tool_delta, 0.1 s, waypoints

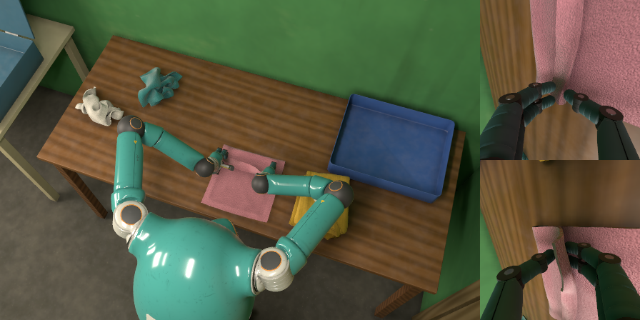R 70 1735 824, 20 81 55, -28 59 -76, 11, tips 0 -14 144, 12 14 145, -12 14 145. L -134 1735 890, 21 81 55, -27 58 -77, 11, tips 0 14 144, 12 -14 145, -12 -14 146. Base. Camera 1775, -3 89 46, 100 3 0

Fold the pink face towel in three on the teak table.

R500504498496500500520t500488501i500511501m500510501 L500503499497500500520t500512501i500489501m500490501 B500500500
